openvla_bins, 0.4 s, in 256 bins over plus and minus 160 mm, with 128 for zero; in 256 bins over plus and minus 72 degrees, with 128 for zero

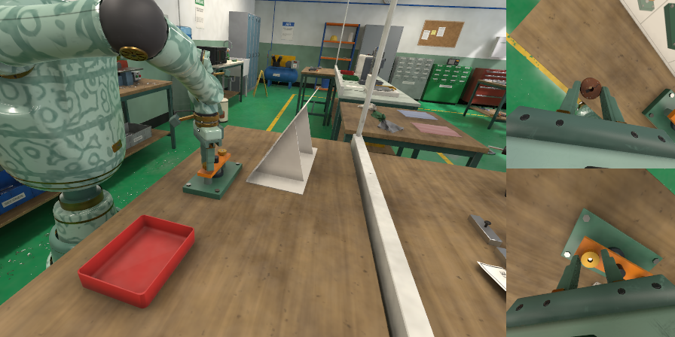R -136 -15 754, -6 89 45, -47 -42 77, 37. L -144 -248 1081, 27 81 52, 28 45 -85, 35. Base. Camera 425, 6 -89 -46

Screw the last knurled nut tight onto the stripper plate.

128 129 128 124 187 158 44 128 128 128 128 128 128 59 128 128 128
